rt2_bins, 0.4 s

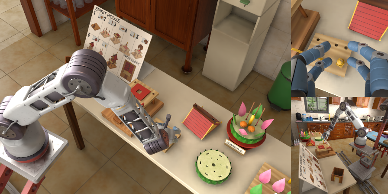R 619 -475 914, 69 9 -72, 13 -99 0, 32, tips 18 -24 147, 18 24 146, -18 24 147, -18 -24 147. Base. Camera -48 -718 1997, 56 30 -77, 48 -88 1

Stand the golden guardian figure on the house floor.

0 130 128 101 129 126 126 208 128 132 128 128 124 128 128 124 128 128 133 128 128 128 128
